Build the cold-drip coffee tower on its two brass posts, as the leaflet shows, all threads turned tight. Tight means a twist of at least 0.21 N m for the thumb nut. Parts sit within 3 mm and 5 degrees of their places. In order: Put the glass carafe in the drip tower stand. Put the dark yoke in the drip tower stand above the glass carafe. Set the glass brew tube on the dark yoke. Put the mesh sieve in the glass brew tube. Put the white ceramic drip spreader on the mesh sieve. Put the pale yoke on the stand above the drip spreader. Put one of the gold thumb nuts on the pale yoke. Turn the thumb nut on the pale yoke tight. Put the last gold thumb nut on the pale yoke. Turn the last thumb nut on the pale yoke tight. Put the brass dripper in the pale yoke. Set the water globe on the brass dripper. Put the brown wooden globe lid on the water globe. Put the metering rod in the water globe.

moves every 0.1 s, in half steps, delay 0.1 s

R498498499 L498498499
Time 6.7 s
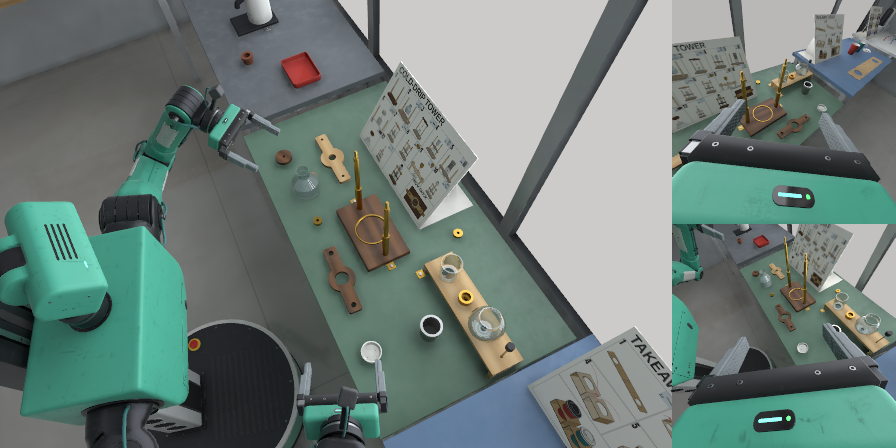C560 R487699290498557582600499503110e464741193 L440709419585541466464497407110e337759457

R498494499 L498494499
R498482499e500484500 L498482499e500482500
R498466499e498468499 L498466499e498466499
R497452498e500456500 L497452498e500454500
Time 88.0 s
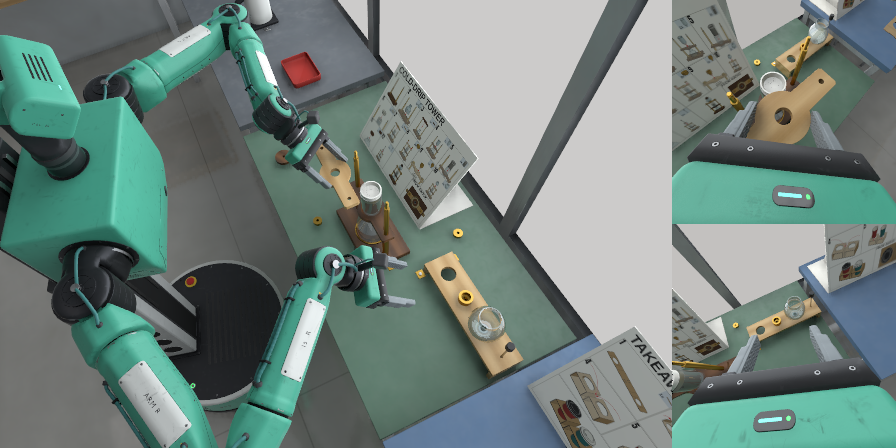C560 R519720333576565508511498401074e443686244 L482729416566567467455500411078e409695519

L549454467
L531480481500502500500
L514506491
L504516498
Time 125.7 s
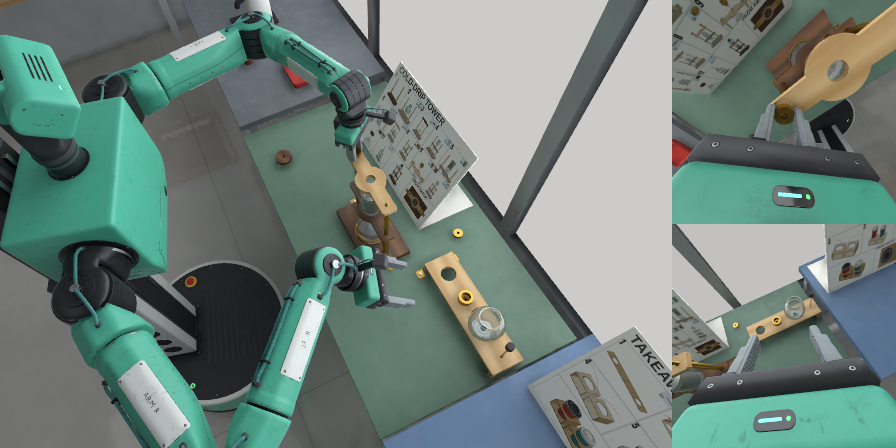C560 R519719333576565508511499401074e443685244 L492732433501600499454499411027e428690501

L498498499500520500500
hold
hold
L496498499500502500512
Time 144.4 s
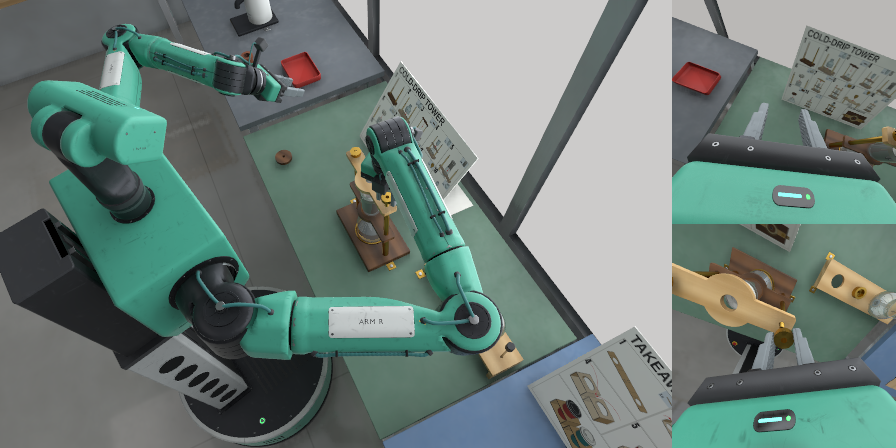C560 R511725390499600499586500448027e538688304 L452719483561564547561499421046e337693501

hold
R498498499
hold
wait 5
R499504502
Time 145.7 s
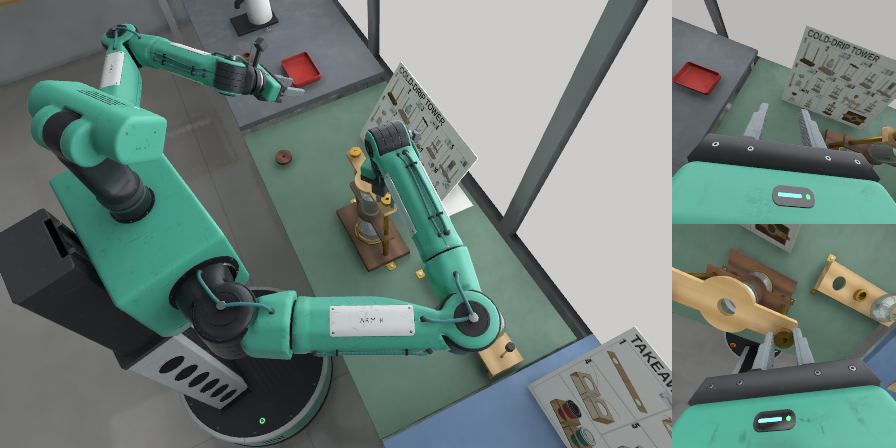C560 R511729391501600499586499449027e538689305 L452719483561564547562499421046e337693501

R500514497
R498510496
R500504497500508500500
R500502497500544500500e499500504
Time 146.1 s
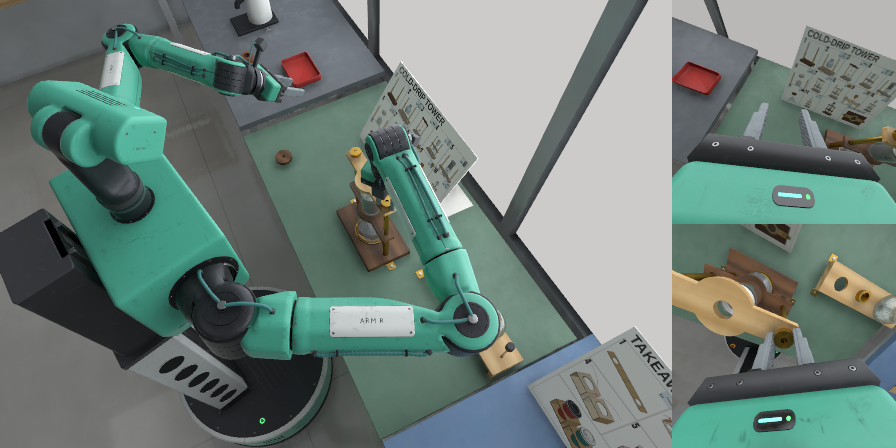C560 R511731391500600499586499448027e538691305 L452719483561564547561499421046e337693501

R498502499500584500500
R498502499500606500500e500498503
R498502499500610500500
R500502497500610500500
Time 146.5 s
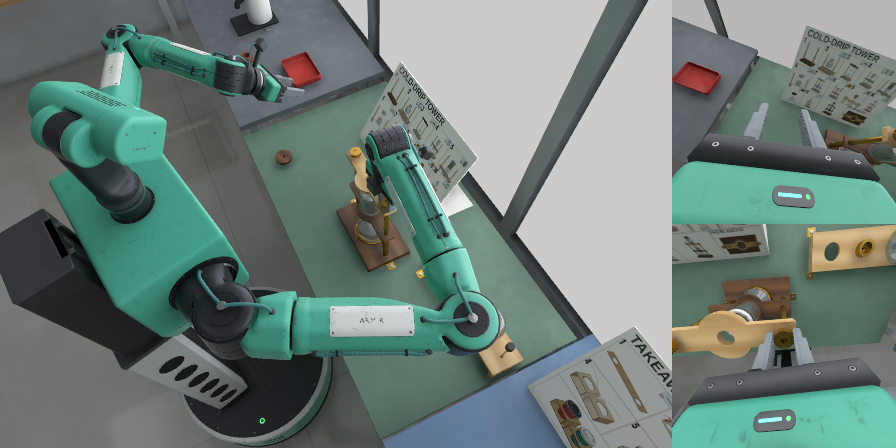C560 R511731391500600499541499409027e538690305 L452719483561564547561499421046e337693501

R500502497500608500500
R500502497500608500500e501502496
R500502497501608498500
R500502497501610498500
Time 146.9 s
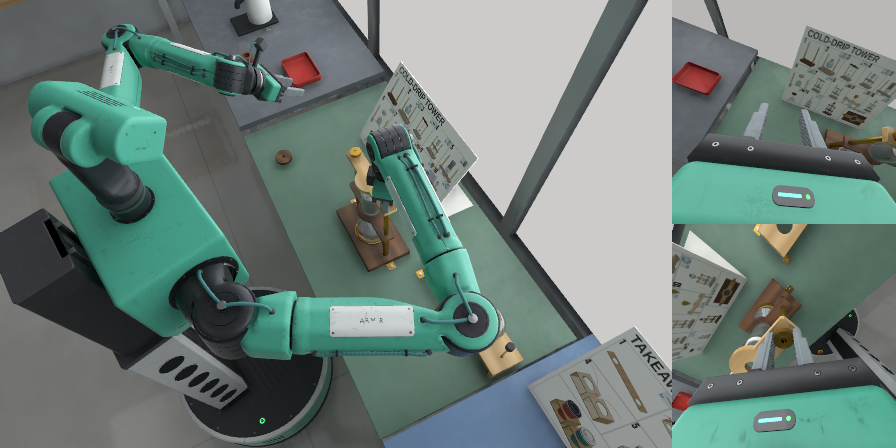C560 R511732392499600499465499406027e538691305 L452719483561564547562499421046e337693501

R500502497502610501500e500502497
R500502497502610501500
R500502497500610500500
R500502497500610500500
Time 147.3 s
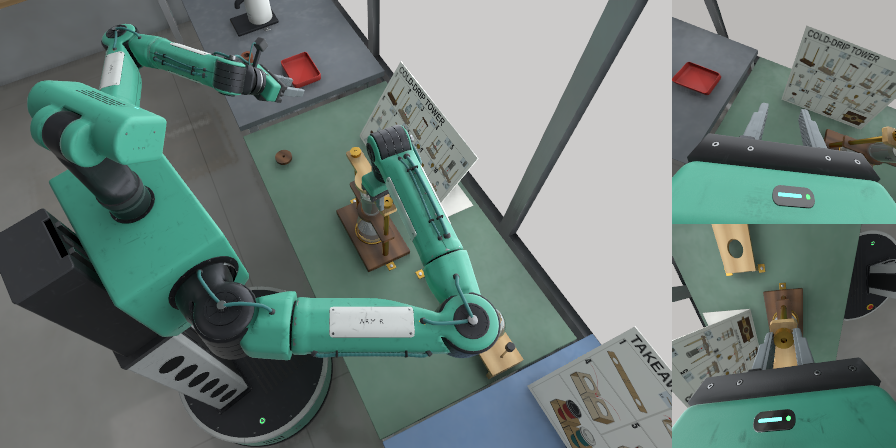C560 R511732392499600500409499459027e538691304 L452719483561564547561499421046e337693501

R500502497500610500500e500500500
R501502496500610500500
R501502496500610500500
R499502494500610500500
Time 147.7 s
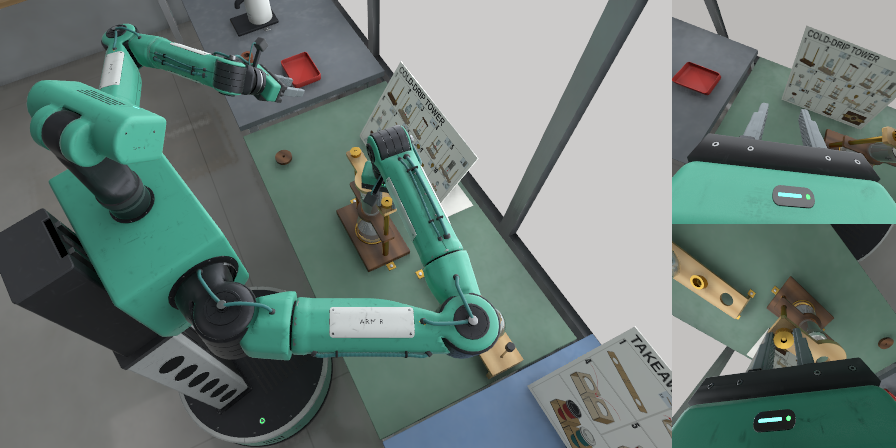C560 R512732392499600500407499536027e538691304 L452719483561564547561499421046e337693501

R499502494501608498500e500498500
R498502496501610498500
R498500496500610500500
R498500496502610501500
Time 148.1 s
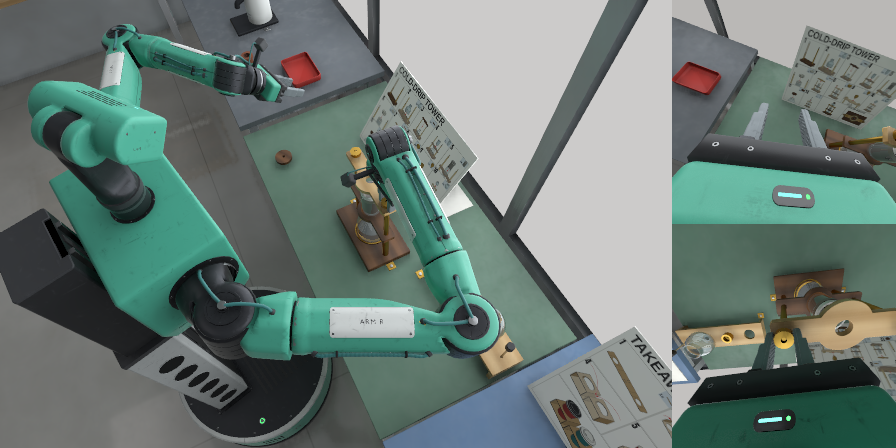C560 R512732392501600501461500592027e538691304 L452719483561564547562499421046e337693501

R498500496502608501500e500498500
R498500496502608501500
R498500496502608501500
R498500496500608500500
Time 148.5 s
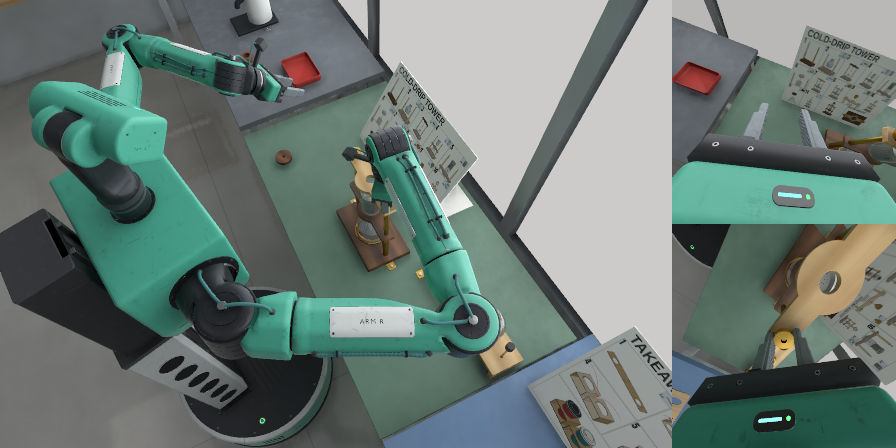C560 R512732391501600500537500593027e538691304 L452719483561564547562499421046e337693501

R498500496501602498500
R498500496501564498500
R498500496501524498500
hold
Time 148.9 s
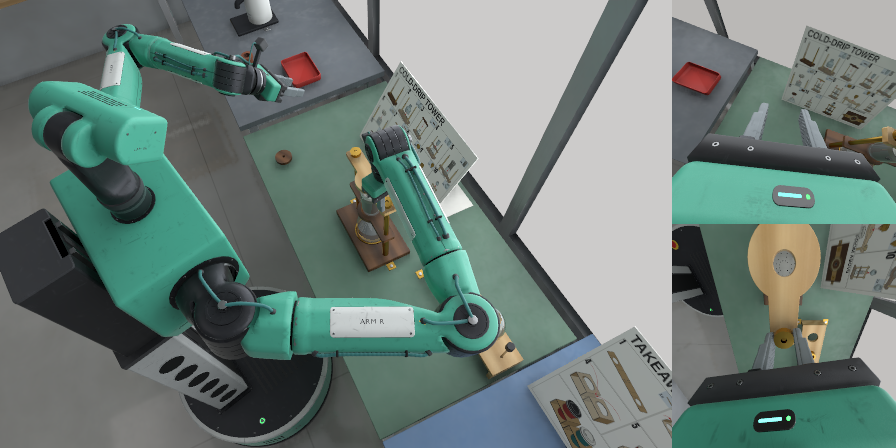C560 R512732391501600499582500557027e538692305 L452719483561564547561499421046e337693501

hold
R498500496500498500512
hold
hold
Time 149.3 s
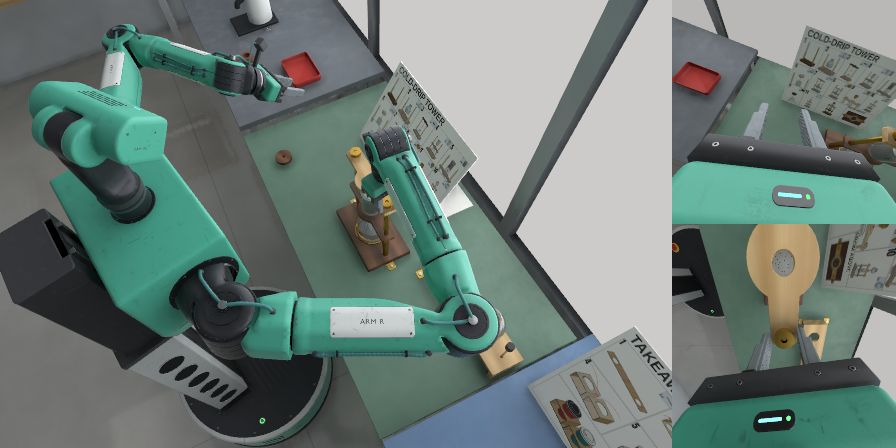C560 R511732391501600499583500556039e538692305 L452719483561564547561499421046e337693501

hold
R500498500501492498500
R500498500500454500500e501492498
R498498499500412500500
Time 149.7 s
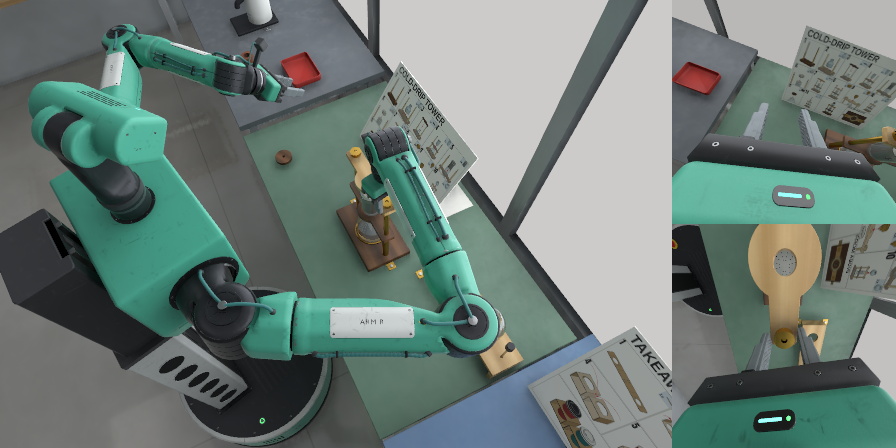C560 R512732391501600500579499561039e537692304 L452719483561564547561499421046e337693501

R500498497500392500500
R500498497500388500500
R498498499500386500500
R498498499500386500500e500496500
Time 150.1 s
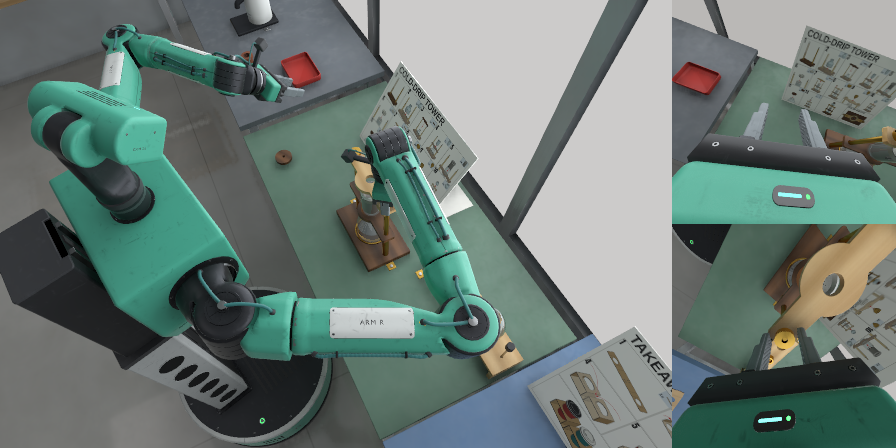C560 R512732391501600500513499599039e538691304 L452719483561564547561499421046e337693501

R498498499500386500500
R500498497498386499500
R498500499498388499500
R498500499500388500500
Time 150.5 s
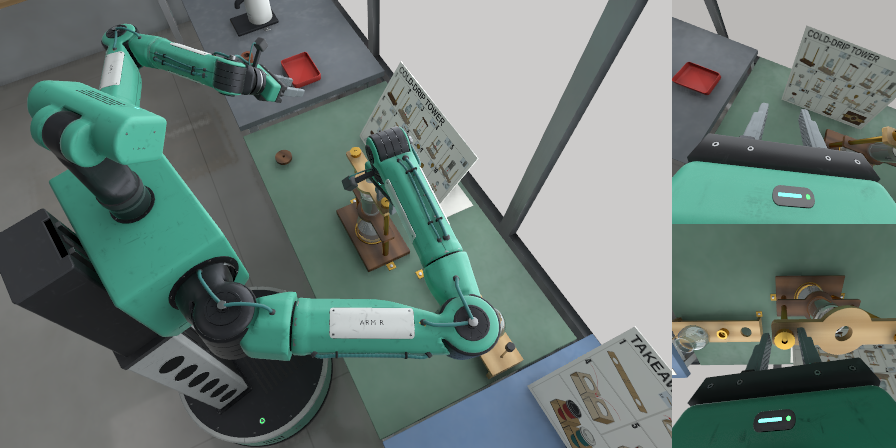C560 R512732391500600501436500577039e538691304 L452719483561564547561499421046e337693501

R498498499500388500500e499500504
R500498497500388500500
R498498499498386499500
R498500499498388499500e501496506
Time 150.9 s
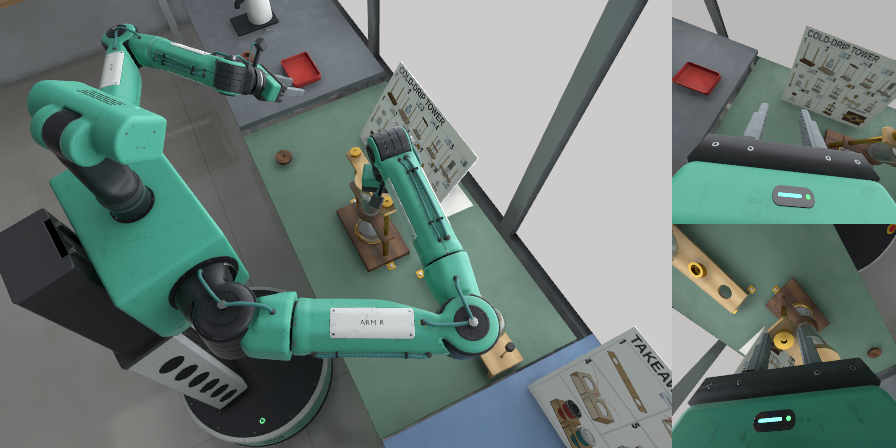C560 R512732391499600501400499504039e538691304 L452719483561564547561499421046e337693501

R498498499500388500500
R500498497500388500500
R498498496500388500500
R498498496500386500500
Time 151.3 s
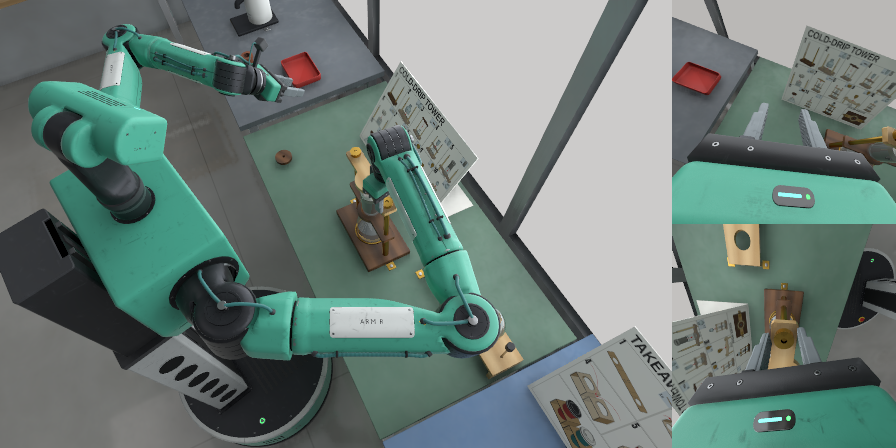C560 R511732391499600500429499430039e538691304 L452719483561564547561499421046e337693501

R498498499500388500500e500496503
R498500499498386499500
R500498497498388499500
R500498497500388500500
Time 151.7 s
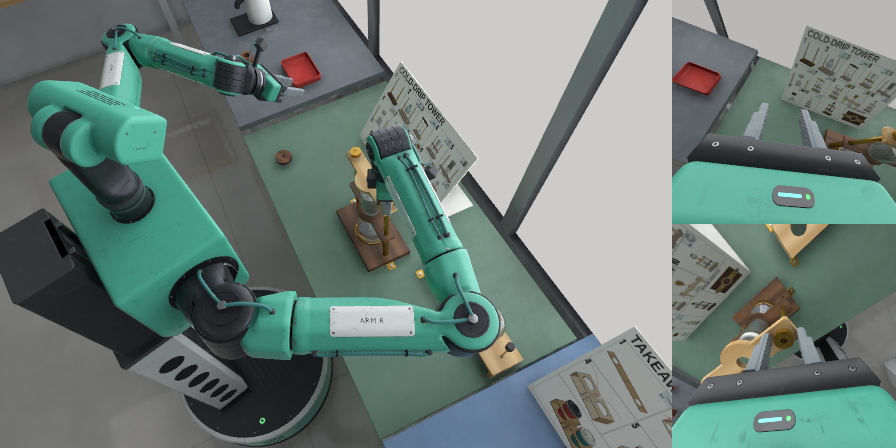C560 R511732391499600498504499400039e538690305 L452719483561564547561499421046e337693501

R500498497500388500500
R498500496500386500500e500496500
R500498497500386500500
R500498497500388500500
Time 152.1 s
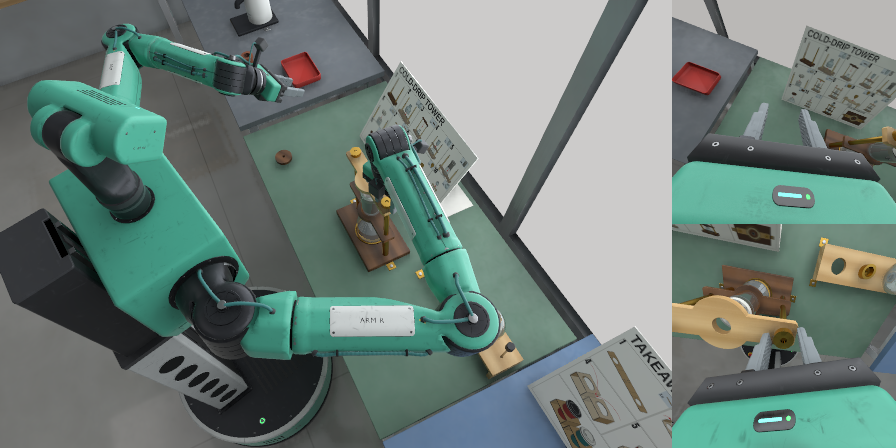C560 R511732391500600498576499435039e538691305 L452719483561564547561499421046e337693501

R498500499500386500500
R498498499500394500500
R500498497500434500500
R500498497500474500500
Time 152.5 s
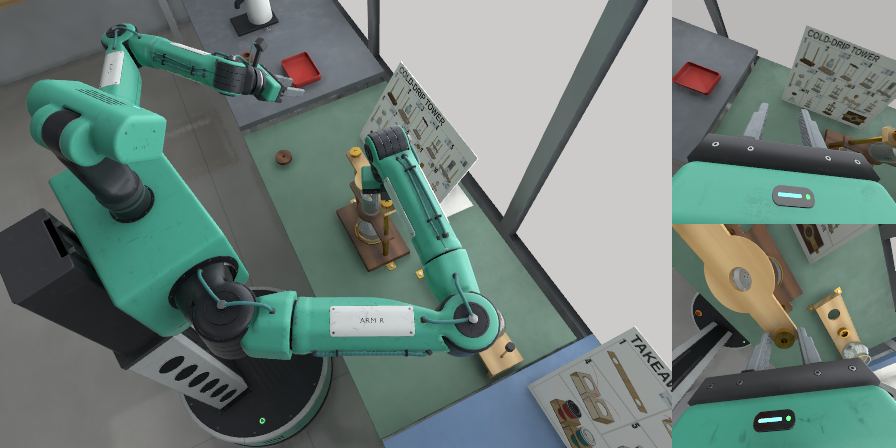C560 R511732391501600499600499507039e538691305 L452719483561564547561499421046e337693501

hold
hold
R498498499500500500479
hold
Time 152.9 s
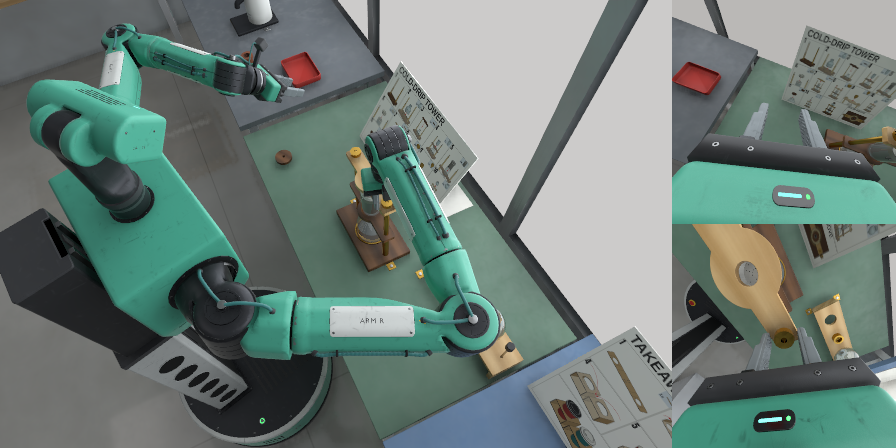C560 R512732391501600499599499511039e538691305 L452719483561564547562499421046e337693501

hold
hold
R500500497500508500500
R497500498500546500500e500496503
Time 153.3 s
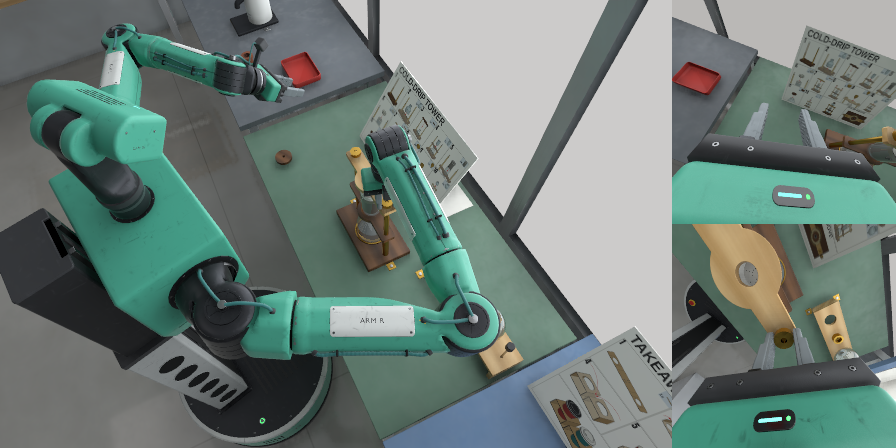C560 R512732391501600499599499511027e538691305 L452719483561564547561499421046e337693501

R497500498500588500500
R497500498500610500500
R498500499501612498500
R498500499501612498500e500500503
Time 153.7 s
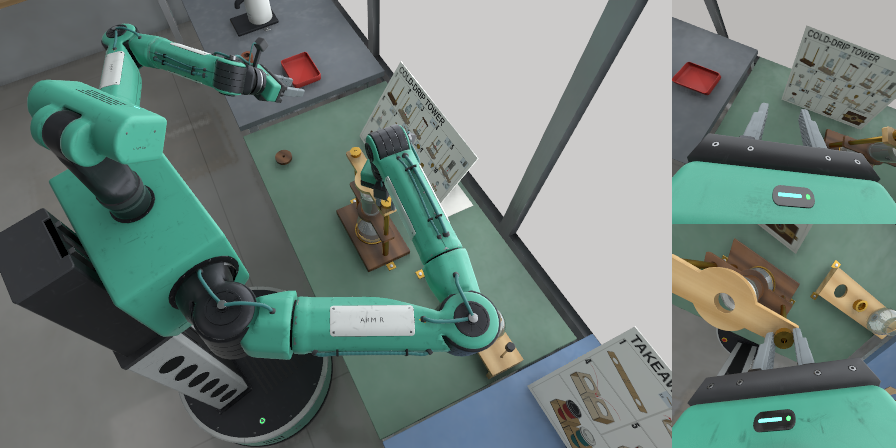C560 R511732391500600498587499451027e538691305 L452719483561564547562499421046e337693501

R498500499501614498500
R498500499500614500500
R500500497502614501500e499498502
R500500497501612498500
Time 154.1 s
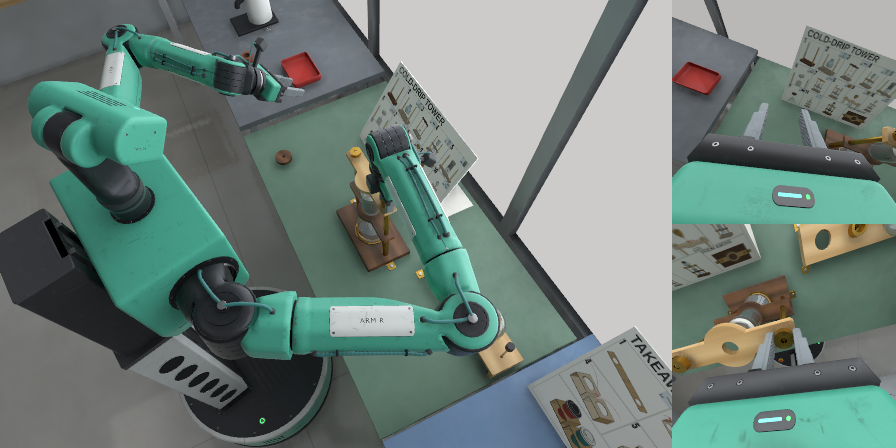C560 R511732391499600498522499403027e538691305 L452719483561564547561499421046e337693501

R500500497500614500500
R500500497500612500500
R500500497500612500500
R500500497500614500500e500500500
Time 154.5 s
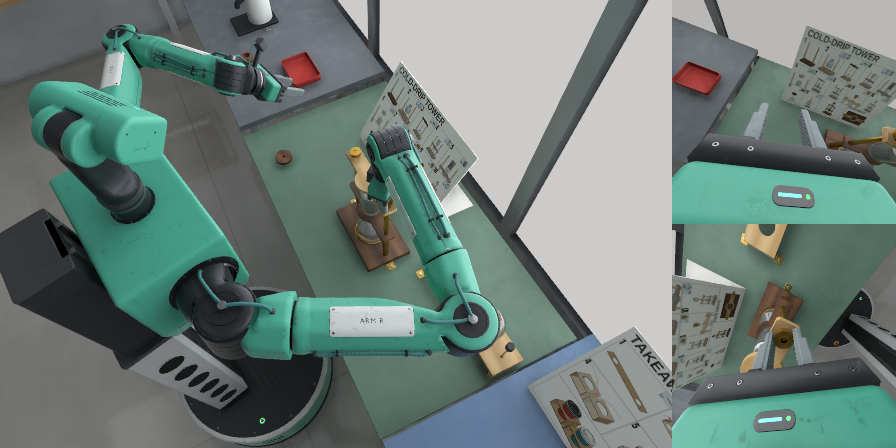C560 R511732392499600499443499418027e538691305 L452719483561564547562499421046e337693501

R500500497501612498500
R500500497501614498500
R500500497500614500500e500500500
R500500497500612500500
